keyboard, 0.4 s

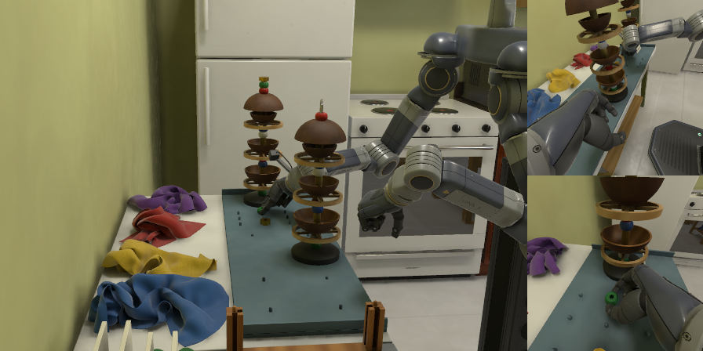R 8 575 1608, -58 82 2, 3 0 100, 11, tips 15 29 124, 16 66 125, 6 44 70, -9 40 62, -21 39 56. L 270 461 1166, 26 91 34, 79 0 -62, 19, tips 15 -23 125, 16 -71 125, 6 -43 74, -10 -40 66, -22 -39 60. Base. Camera 601, 0 28 96, 100 -1 0

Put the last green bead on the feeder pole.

R> r6 x11 middle 0 0 -3 ring -1 0 -2 little 0 0 -1 L> x1
